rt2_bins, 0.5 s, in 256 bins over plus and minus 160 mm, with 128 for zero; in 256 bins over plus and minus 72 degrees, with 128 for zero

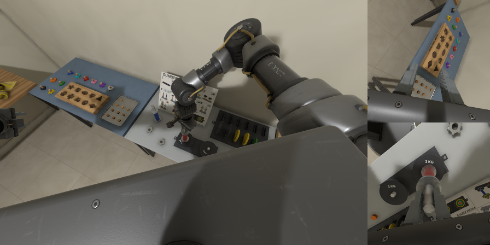R 399 -94 233, 0 0 -100, 85 53 0, 18. L 538 609 392, 65 28 -71, 76 -25 60, 40. Base. Head -14 62. Camera 113 -15 860, 46 -11 -88, -24 -97 0

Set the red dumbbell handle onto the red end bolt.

0 128 128 128 128 128 29 255 128 128 128 128 128 128 162 128 128 128 128 128
